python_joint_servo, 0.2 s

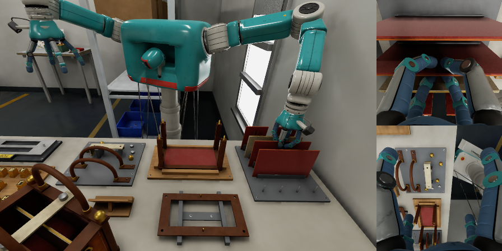R joints 103 44 -76 82 108 -96 -99, 492 -127 1161, 0 0 -100, -94 35 0, 126, tips 0 -73 123, 72 0 123, 0 72 123, -72 0 123. L joints 95 117 -127 108 -83 56 -18, 267 605 939, 2 1 -100, 94 -34 2, 10, tips 0 12 124, 13 0 123, 0 -12 124, -11 0 124. Torso joints 492. Base. Camera 851 498 1306, -78 -34 -53, -41 91 3
right.servo_j([1.805, 0.765, -1.326, 1.425, 1.884, -1.672, -1.731])
right.gripper.move(0.126)
right.move_thumb(0.000, -0.073, 0.123)
right.move_index(0.072, 0.000, 0.123)
right.move_middle(0.000, 0.072, 0.123)
right.move_ring(-0.072, 0.000, 0.123)
left.servo_j([1.659, 2.040, -2.215, 1.885, -1.446, 0.978, -0.316])
left.gripper.move(0.010)
left.move_thumb(0.000, 0.012, 0.124)
left.move_index(0.013, 0.000, 0.123)
left.move_middle(0.000, -0.012, 0.124)
left.move_ring(-0.011, 0.000, 0.124)
torso.move(0.492)
base.move(0.000, 0.000, 0.000)

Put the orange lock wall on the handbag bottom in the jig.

left.gripper.move(0.000)
left.move_thumb(0.000, 0.011, 0.123)
left.move_index(0.008, 0.000, 0.123)
left.move_middle(0.000, -0.009, 0.123)
left.move_ring(-0.009, 0.000, 0.123)
